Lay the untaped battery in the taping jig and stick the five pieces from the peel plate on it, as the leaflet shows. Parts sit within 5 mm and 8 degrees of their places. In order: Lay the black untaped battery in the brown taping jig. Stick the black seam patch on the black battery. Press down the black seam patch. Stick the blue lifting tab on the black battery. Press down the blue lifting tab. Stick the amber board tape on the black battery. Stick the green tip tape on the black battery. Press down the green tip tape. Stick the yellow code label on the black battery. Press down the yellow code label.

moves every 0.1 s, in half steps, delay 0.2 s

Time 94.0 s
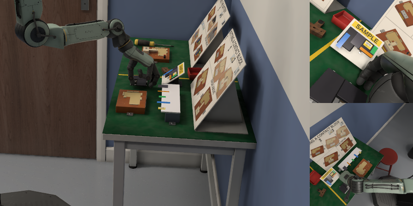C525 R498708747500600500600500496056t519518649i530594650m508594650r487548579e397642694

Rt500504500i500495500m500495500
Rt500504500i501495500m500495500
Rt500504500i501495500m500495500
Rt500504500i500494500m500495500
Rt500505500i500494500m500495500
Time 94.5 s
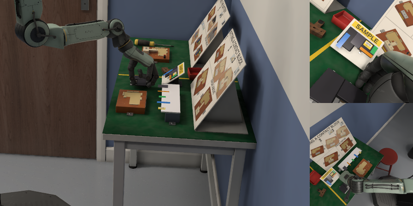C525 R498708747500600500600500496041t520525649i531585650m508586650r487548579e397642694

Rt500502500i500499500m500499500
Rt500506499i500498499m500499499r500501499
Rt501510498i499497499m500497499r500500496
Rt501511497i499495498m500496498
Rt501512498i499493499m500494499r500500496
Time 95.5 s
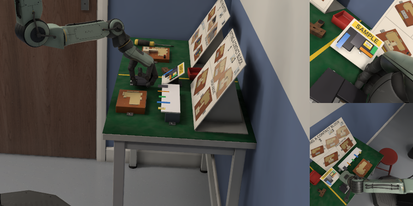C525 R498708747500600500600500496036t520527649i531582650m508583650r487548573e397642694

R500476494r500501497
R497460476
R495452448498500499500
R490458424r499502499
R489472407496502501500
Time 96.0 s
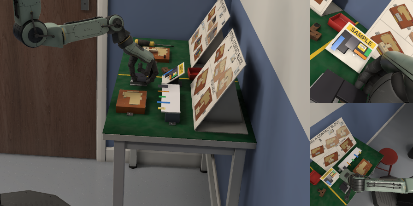C525 R498704745500600500600500496036t520527649i531582650m508583650r487550569e396642693

R487484400
R489492398496502501500
R489500400494502500500
R489504407
R490506417496502499500
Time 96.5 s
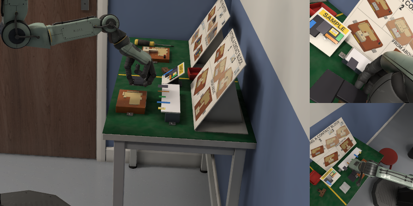C525 R494696717500600497600500495036t520527649i531582650m508583650r486551568e384641687

R492510431496502499500
R495516448496502501500
R496522465
R498520480
hold
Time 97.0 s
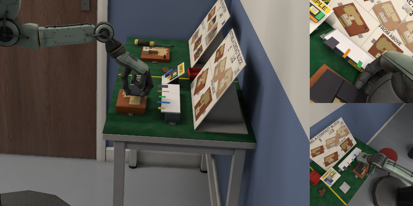C525 R492699698499600494600500493036t520527649i531582650m508583650r486552568e376641689

hold
hold
R499506498504500499500
R497510495511500497500
R497510495
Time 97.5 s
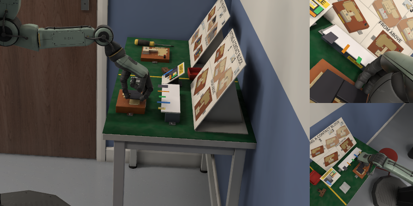C525 R492701696500600494600500493036t520527649i531582650m508583650r486552568e376640690

R499510498504500499500
hold
Rt500508499i500495499m500496499
Rt500503500i500499500m500499500
Rt500499500i500501500m500501500
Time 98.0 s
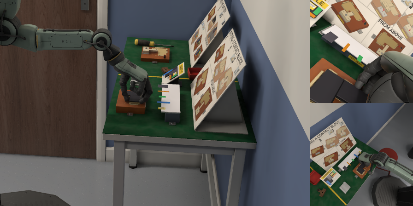C525 R491704695501600500600499493036t520527649i531582650m508583650r486552568e375640691

hold
Rt500499500i500501500m500501500
Rt500499500i500501500m500501500
Rt500497500i500504500m500503500
Rt500495500i500505500m500504500
Rt500495500i500505500
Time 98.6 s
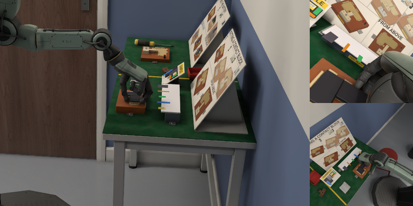C525 R491704695501600500600499493040t520525649i531584651m508585650r486552568e375640691

Rt500495500i499504500
R500498500
R499484502t501498500
R500466500t500502500r500499502
R500450500t500504500i501500500r500498506
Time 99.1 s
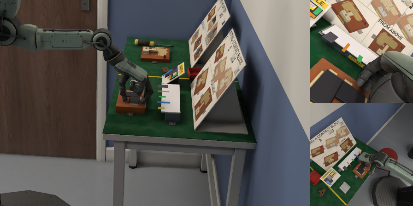C525 R491703696500600500600499493051t519519649i530590650m508588650r486552568e375640691

R500446500i501499500r501497508
R500466500r501498508
Rr500499506
Rt500501500
hold
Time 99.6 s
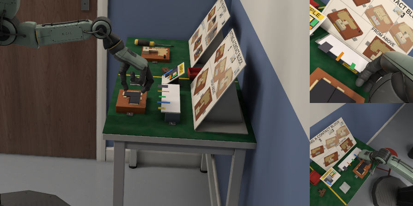C525 R491693696501600500600499493047t520523649i531589650m508588650r487548577e374640691

hold
Rt500497501i499505501m499495498
Rt500485502i496517502m498480485
Rt500474501i494524501m499466461
Rt500471498i494528497m500472451
Rt500477497i493519496m502486458
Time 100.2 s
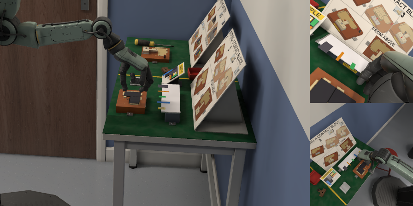C525 R491693696501600500600499493054t520515650i529601652m507574641r486548579e374640691

Ri494511497m501497478
Rm501499491
Rm500500497
hold
R500498500500498500500t500508502i500498501
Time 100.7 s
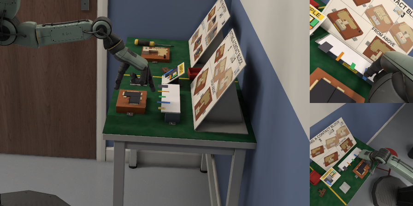C525 R491693696501600500600499493082t520487647i520625648m508552590r486548579e374640691

R499498502501494498500t500512502i500494502
Rt500514501i500491501
Rt500512500i500490501
Rt500509500i500490500
Rt500509500i500491500
Rt500509496i500490500
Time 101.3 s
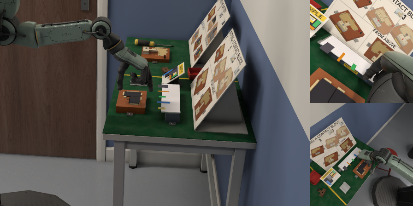C525 R491692696501600500600499496063t520502649i520615650m508553590r486548579e374640691

Rt500510489i500490495
Rt501510484i500490490
Rt501507487i501491485
Rt502506490i502491485
Rt501507495i502491490
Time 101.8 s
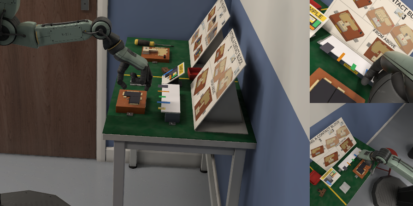C525 R491692696501600500600499496038t520518639i520598646m508553590r486548579e374640691

Rt501506496i500501501
Rt500507498i499501504m500500498r500500498
Rt500499499i500499498m500499500r500500501
Rt500499500i501497495m500500501
Rt500500501i501498496m500500501
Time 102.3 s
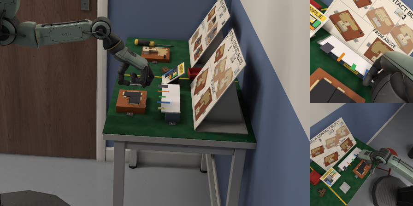C525 R491692696501600500600499496025t522527628i521591635m508553589r486548579e374640691

Ri500498499
R502500501t501500500r500500499
R508500502t501502499i501495499m500500497r500500497 B497500500
R513500504t500499499i500500501m500500501r501500500 B494500500
R516500503t500502500i500498500m500500499r501500500 B491500500
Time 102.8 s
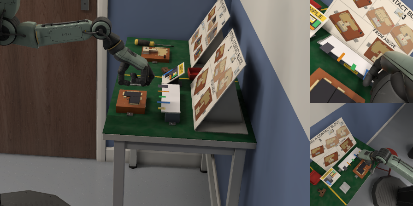C525 R491692696501600500600499496022t522528629i522586630m508552590r486548580e374640691

R520498504t500499500i500501500m500500502r500500502 B489500500
R523500507 B488500500
R525500508t500499500m500500501 B487500500
R529500509 B486500500
R527500508 B485500500
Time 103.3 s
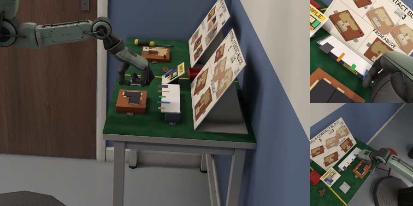C525 R492693696501600500600499496021t523528628i523584630m508552590r487548580e375641689

R525498508 B486500500
R521498506 B488500500
R521500506 B490500500
R517500505 B492500500
R510500503 B495500500
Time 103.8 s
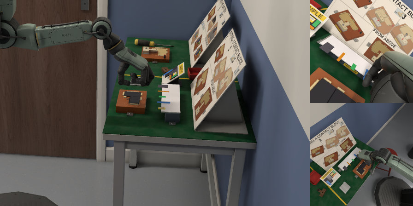C525 R491692696501600500600499496022t522528629i523585630m508552590r486548580e375642687

R504500501
hold
hold
R501500502500486494500
R501500504500472487500
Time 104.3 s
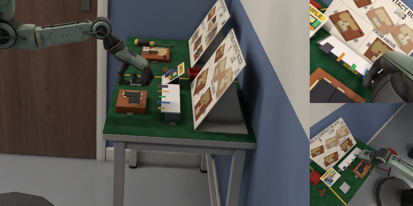C525 R491693696501600500600499496022t522528629i523585630m508552590r486548580e375642687

R501502509498462485500
R508504515498456485500
R516506522498450485500
R526508531496448486500
R533508542495446488500
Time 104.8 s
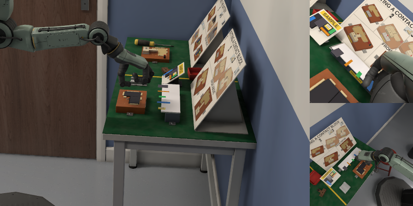C525 R493693698511599501597489523022t522528628i523585630m508552590r486548580e372642687

R539510552496444493500
R543512557495442494500
R550512563495442496500
R550514563494442500500
R546516560493442504500
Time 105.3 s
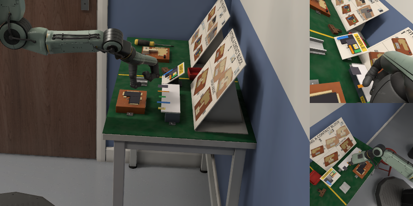C525 R503696710520598504571483569022t522528629i523585630m508552590r486548580e387642687

R541516550493448510500
R532516537491454514500
R523516528493458515500
R515514519493464517500
R511512512493472517500
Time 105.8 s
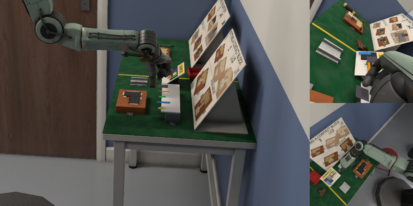C525 R514700725512599505529492595022t522528629i523585630m508552590r486548580e418634688

R505506506495484511500
hold
R498500499
hold
hold
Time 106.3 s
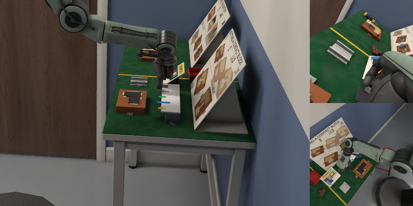C525 R516703727500600501508498600022t522528629i523585630m508552590r486548580e435625690

R504506507
R505512512
R503512509
R501512504
hold
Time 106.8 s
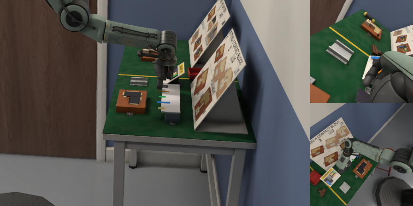C525 R516705729500600502508498600022t522528629i523585630m508552590r486548580e436624691

hold
hold
Rt500502500i500499500
Rt500505500i500496500
hold
Ri501496501
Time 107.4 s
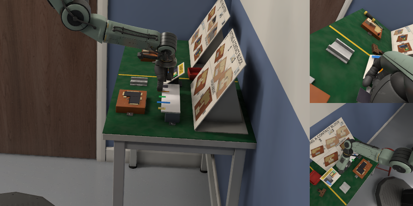C525 R517706729500600502508498600021t522528629i523585630m508552590r486548580e437624691

Rt500502500i501496501
Ri501496500
Rt500502500i500495500
Rt500503500i500495500
Rt500503500i499500500
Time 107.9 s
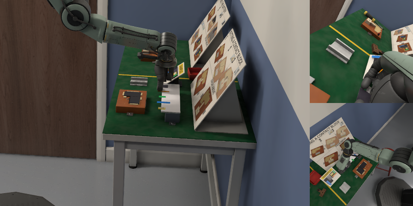C525 R517706729500600502508498600013t523533629i524578631m508552590r486548580e437624691

Rt500503500
Rt500499499i501498499m500500499r500500499
Rm500500497r500500497
hold
Rt500501500i500499500m500500497r500501497
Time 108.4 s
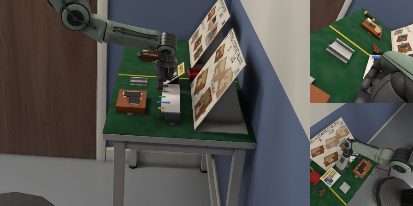C525 R517706729500600502508498600009t523537629i523576630m508552590r486548580e437624691

Rt500501500m500500498
Rm500500498
Rt500501500i500498500r500500499
hold
hold
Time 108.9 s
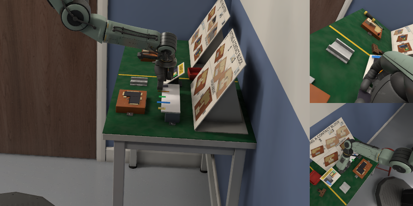C525 R517706729500600502508498600009t523535628i524574630m508553585r486549576e437624691

R500500500
hold
R498498499
R495488496501500496500
R488474490505500491500
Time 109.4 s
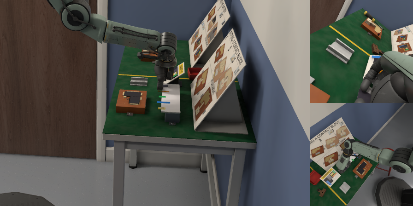C525 R517706729501600502508498600008t523535629i524574631m508552585r486549575e437624691

R468470475505500491500m500500501r500500501
R449472461504502493500
R436484451502502499500
R429496445501502504500m500500501
R431508445500502508500
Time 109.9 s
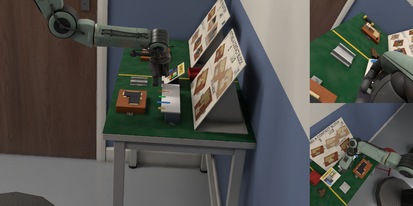C525 R510700724507600504509495599008t523535629i524574631m508552585r486549576e424632688

R436514449498500512500r500500501
R448518459497500516500
R462522467498502520500
R477526478497502522500
R489524488496500520500m500500501
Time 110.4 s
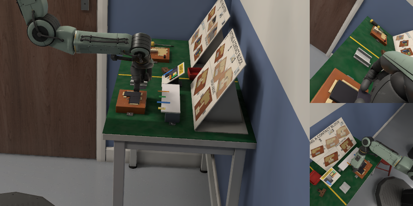C525 R493702711500600504510496599008t523535629i524574631m508552586r486549577e410637684

R497516495496500513500
hold
R498500501
hold
hold
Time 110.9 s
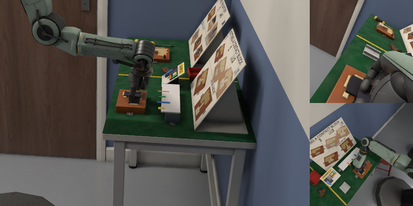C525 R489707707486599502512500599008t523535629i524574631m508552587r486549577e414636683

hold
R500506500501502498500
R500508500499506496500
R500506500
hold
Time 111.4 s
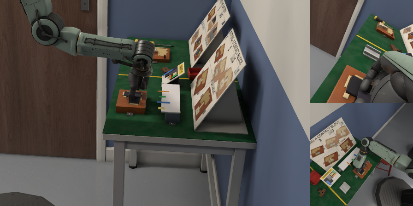C525 R489707707487599502512499599008t523535629i524574631m508552587r486549577e414636683

Rt500499500i500501500r500499501
R501500498t500497501i499505500m500500502r500499502
Rt500496501i499507499
R499500498t500497500m500500502
Rt500497500r500500501
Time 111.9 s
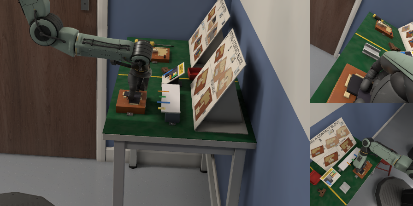C525 R489708707488599502514500599010t523534629i524575631m508552588r486548578e412636684

Rt500498499i500502500
hold
Rt500500499
R501498498t500501500
R505488491496496501500
R511480485489492501500
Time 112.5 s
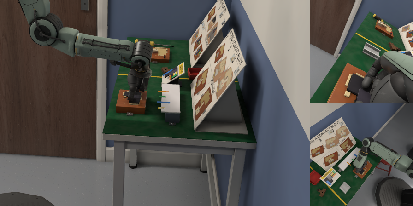C525 R489708707488599502514500599017t522531628i523582630m508552589r486548580e412636683

R518484476483488501500
R517496472480486502500
R513506479484488504500
R508514488489492501500
R504514493
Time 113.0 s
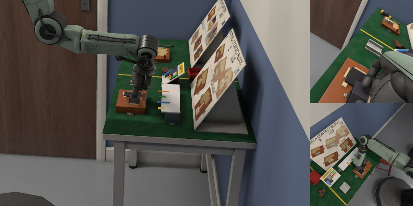C525 R492705701488599490506511599016t522531628i523582630m508552589r486548580e417635684

R501512498
hold
hold
R498504499i499500502
R498502499
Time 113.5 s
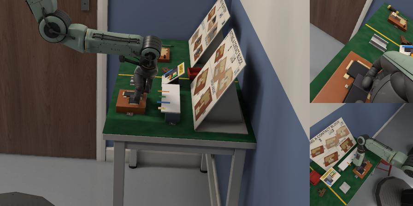C525 R493707700488598485502515599016t522531628i523581629m508552589r486548580e420633684

R498500499
R498500499
R500498500
R500496500i500501501
hold
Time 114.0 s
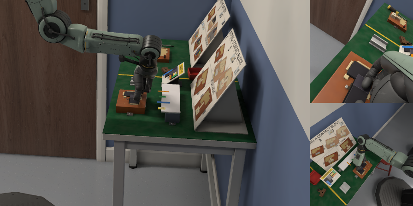C525 R493707700488598485503515599016t522532628i523581631m508552589r486548580e420634684

Ri500500499
hold
hold
R501484496504502489500
R504468493508502475500t500501500i500498500
R522460482510504468500i500499500
